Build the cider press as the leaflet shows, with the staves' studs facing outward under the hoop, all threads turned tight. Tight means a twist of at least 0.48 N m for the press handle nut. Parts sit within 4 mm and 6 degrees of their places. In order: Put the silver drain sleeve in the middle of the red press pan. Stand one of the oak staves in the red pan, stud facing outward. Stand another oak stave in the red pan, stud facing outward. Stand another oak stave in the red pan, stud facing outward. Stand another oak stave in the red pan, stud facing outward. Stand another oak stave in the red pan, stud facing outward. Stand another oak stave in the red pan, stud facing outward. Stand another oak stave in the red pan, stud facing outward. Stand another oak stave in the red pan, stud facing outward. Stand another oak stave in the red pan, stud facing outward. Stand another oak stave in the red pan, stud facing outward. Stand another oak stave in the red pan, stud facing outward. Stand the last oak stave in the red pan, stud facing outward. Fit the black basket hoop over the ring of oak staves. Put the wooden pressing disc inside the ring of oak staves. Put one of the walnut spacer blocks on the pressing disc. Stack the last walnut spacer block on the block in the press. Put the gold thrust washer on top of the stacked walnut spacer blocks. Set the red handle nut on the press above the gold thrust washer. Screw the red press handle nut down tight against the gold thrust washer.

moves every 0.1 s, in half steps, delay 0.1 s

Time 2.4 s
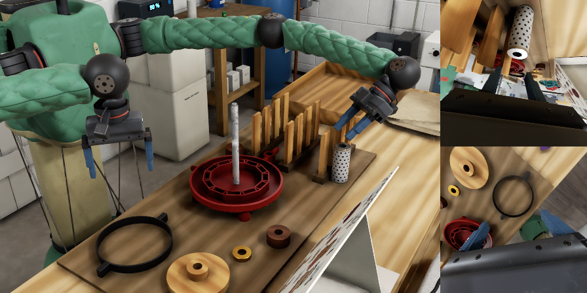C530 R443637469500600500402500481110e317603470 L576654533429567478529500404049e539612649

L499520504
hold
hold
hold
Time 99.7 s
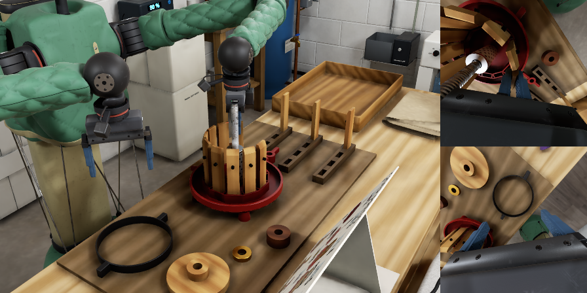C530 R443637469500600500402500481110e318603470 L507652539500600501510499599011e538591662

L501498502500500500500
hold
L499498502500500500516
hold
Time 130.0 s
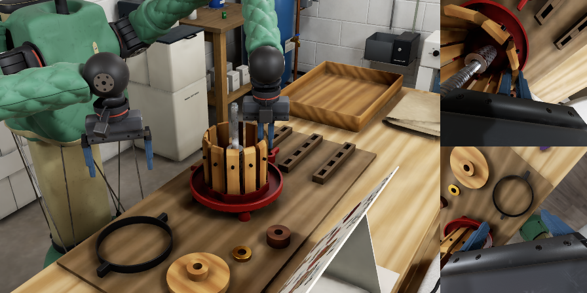C530 R443637469500600500402500481110e318602470 L524652518500600500599500489011e512554639

L499496504500498500516
hold
hold
hold
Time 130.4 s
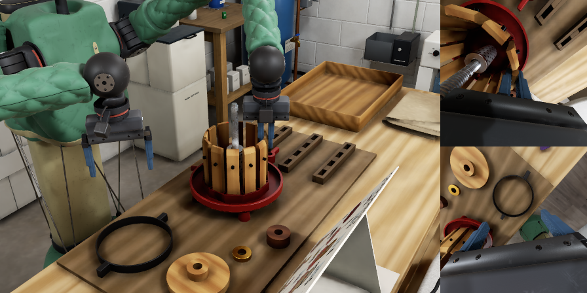C530 R443637469500600500402500481110e318602470 L524652518500600500600500490014e512554639

R499498504500502500460 L501494502
R496502499502506501460 L501478502
R492510493504510501460 L499458502
R487518486508516500460 L494436498498502499500
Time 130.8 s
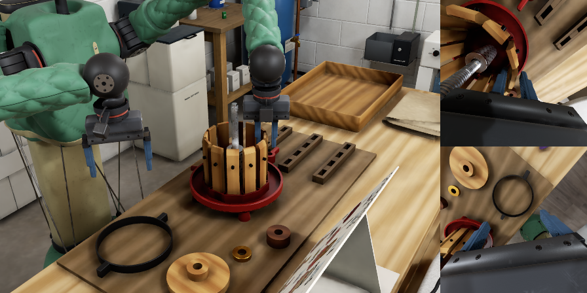C530 R443638469500600501401500484085e317603470 L524649518500600500600500490027e512553639

R485526481512522501460 L484424489498504499500e484490485
R480534475514526502500 L463442469494508500500e479498465
R479538473515530500500 L439474445491514502507e480514446
R478546469517534499500 L412496429489520503500e482526434
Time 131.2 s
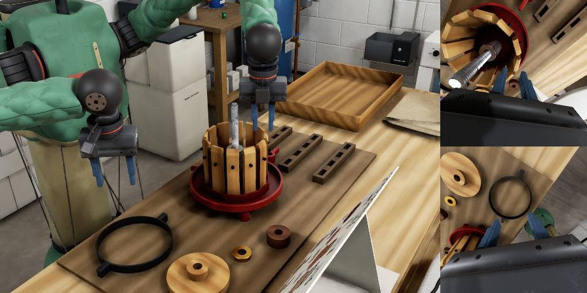C530 R439644464500600510400500500037e313608469 L519637513500600497599499486027e508550637

R478548467518536497500 L397504424489524503500e481528430
R478548469518536497500 L394512436487524502500e483528437
R477546471516536496500 L397522452486522504500e486528446
R481546472516534496500 L400550465488520505500
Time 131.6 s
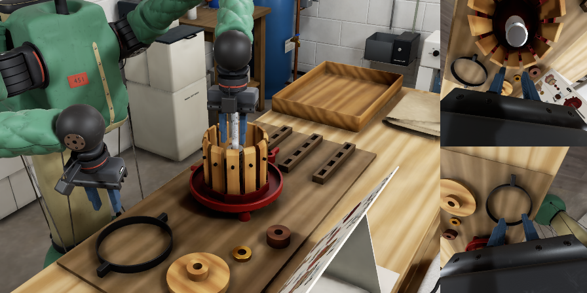C530 R434655456506597522403500526034e306614470 L498639498497599489595499470034e504552627

R482550470514532494500 L404576472490518505500
R486556475512528493500 L408590480490518505500e498554443
R486560477510524495500 L406594485490518505500e495552444
R489556487507516496500 L402592493491518504500e495552446
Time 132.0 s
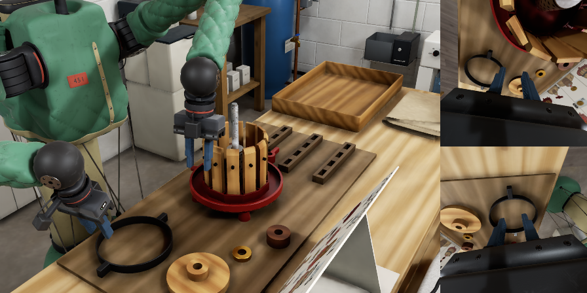C530 R431665450515595529411500545034e301619470 L480653492492598484591500458034e503557621

R493548494505510497500 L402592499491516504500e495554446
R496540499502506499500 L426582504493512504500e497552453
R500532500 L446574505494510505500e498552458
R500524500500502500500 L474552505
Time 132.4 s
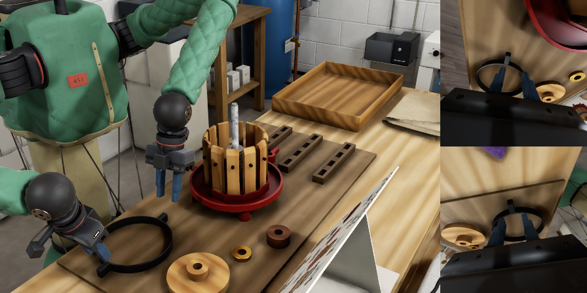C530 R429678448520593532415500553034e298624471 L459675491487597479585500448034e501565611

R499518502 L488534505
L497514503
hold
hold
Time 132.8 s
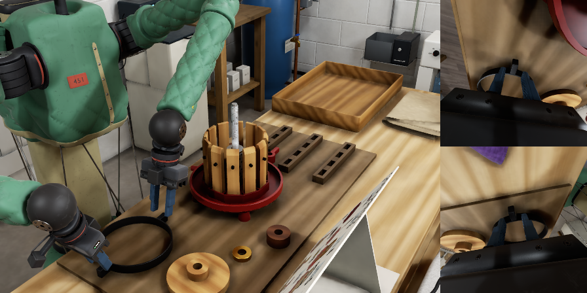C530 R429682447520593532416499554034e298625471 L457682491486597478584500446034e501568610

hold
hold
hold
L501496502
L501496502
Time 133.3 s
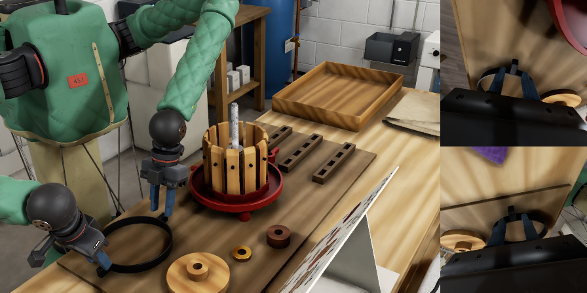C530 R429681447520593532416500554034e298625471 L457682491486597478584500446034e501568610

hold
hold
R501504504 L501504502
R501510504500502500500 L501512502500502500500
R500518506 L503520505
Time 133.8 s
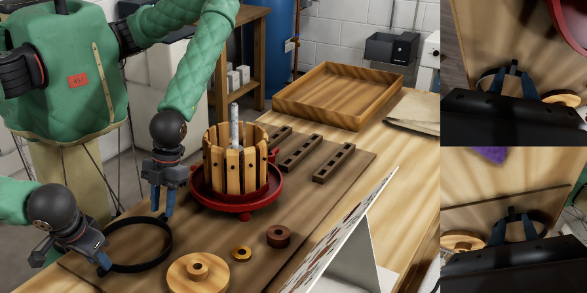C530 R429683448520593532416500554034e298625471 L457683491486597478584500446034e502569609

R500522506 L503522505500502500500
R501522504 L501520504
R499514502e514506496 L499516502
R499506502e514502496
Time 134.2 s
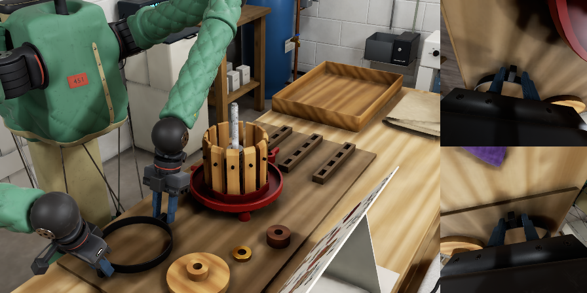C530 R429687448520593532416499555034e298627471 L458687491486597479584500445034e502571609

hold
hold
R499494504500500500466 L501496504500500500466
hold
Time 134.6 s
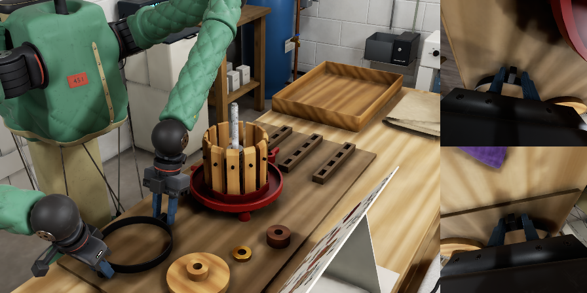C530 R429688448520593532416499555029e298626471 L458688491486597479584500445034e502571608

hold
hold
L499498502
hold
hold
R499496504500500500500
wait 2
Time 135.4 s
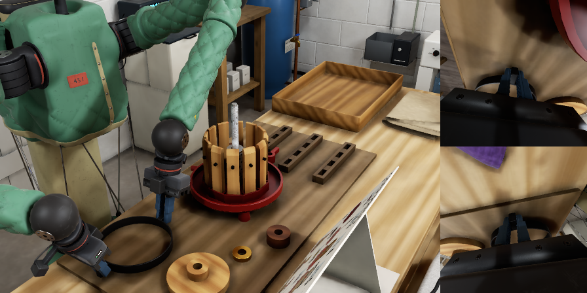C530 R429688448520593531417500555014e298626471 L458688491486597479583500445014e502572608

R501478504 L501478502
R503454505 L503456505e498496501
R509420511 L510422509e501478517
R517398520 L516398517e506470529
R527386529 L528388527e515470542
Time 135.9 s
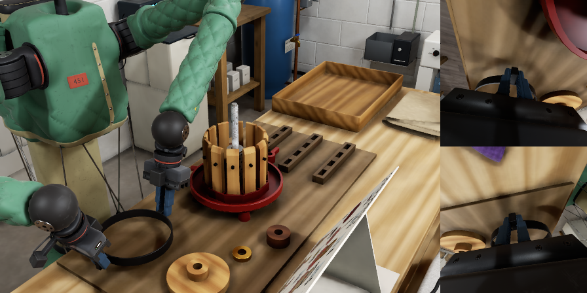C530 R431677449520593531417500555014e299622471 L459678492486597479583500445014e503564614

R536390535500500500500 L538392534e520476547
R545392540 L548394537e524478553
R550400544 L553398540499500502500e524480555
R553402549501500498500 L556402545
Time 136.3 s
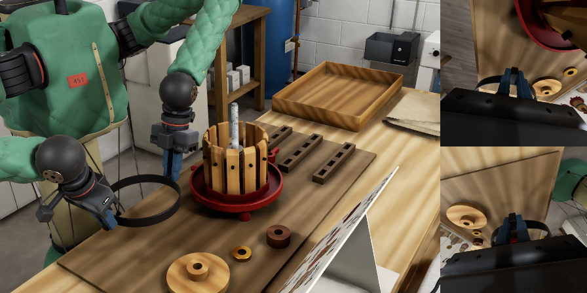C530 R437658455520593531417500556014e304617470 L466658498486597479583500444014e506558624

R556406552501500498500e564464496 L558406550
R557410554 L558408550498500499500
R559410555 L562408551
R559410555501502498500 L562408551e520492554
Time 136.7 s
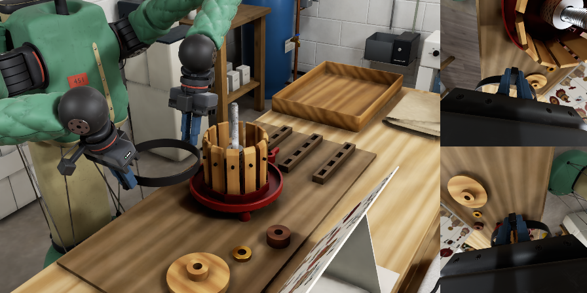C530 R450636466521593530417500556014e317606469 L479637509486597479582500443014e512551644

R559410555 L562410551499500502500e518492553
R562418558 L565416554e520498552
R568428561 L570428560499500502500e522504552
R576456570502500501500 L579454566e528516556
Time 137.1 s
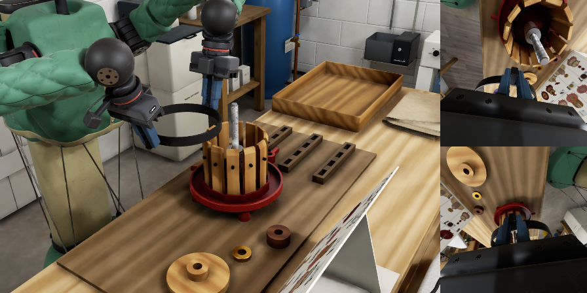C530 R464619477521593530418500557014e331597470 L493620520485597479582500443014e516547659

R583482574500502500500 L586480571e533526558
R583516574 L586514571500500500500e539536553
R574542567 L579540565e539542545
R561568557 L565564554500500500500e538550534
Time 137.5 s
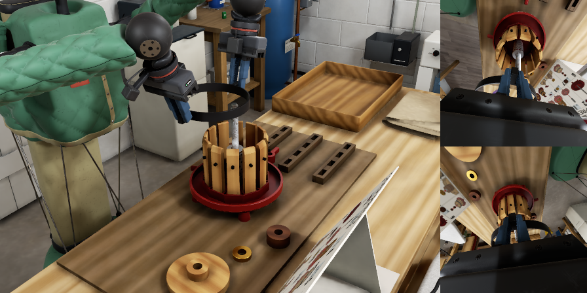C530 R479616489521593530419500558014e344594472 L509617532485597479581500442014e521550670

R545578544501500498500 L548576541e532550518
R525580528 L528578525e528546504
R509568513500500500500 L511566512e520538487
R499546504 L501544502e514528481
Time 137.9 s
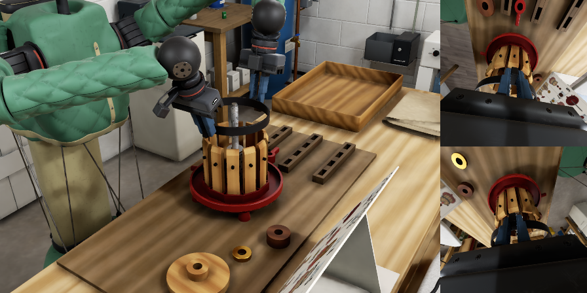C530 R490632499522593530419500559014e352599472 L520633541484597479581500441014e527558678

R495530503 L498528501e510522480
R496512501 L498510501e506514481
hold
hold
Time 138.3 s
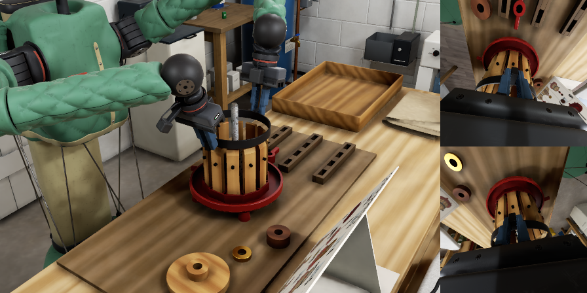C530 R490639499522593530419500559014e352603471 L520640541485597479581500441014e528561678

hold
R498500501 L500498500
R498504501 L498502499
R498506501 L498506501
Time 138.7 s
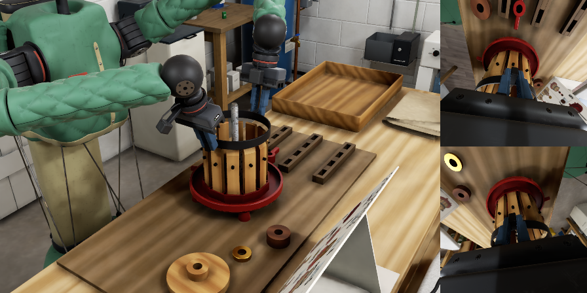C530 R490640499522593530419500559014e352603471 L520641541485597480581500441014e529561677

R498508501 L498506501
R499508502 L499506502
R499508502 L499506502
R497506503 L499508502
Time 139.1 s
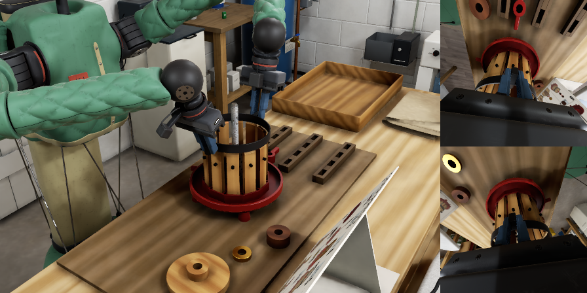C530 R490643499522593531419500559014e352604471 L520643541485597480581500441014e529562677

R497506503 L499508502
R499506502 L499504502
R499508502 L499504502
R498510501 L499508502
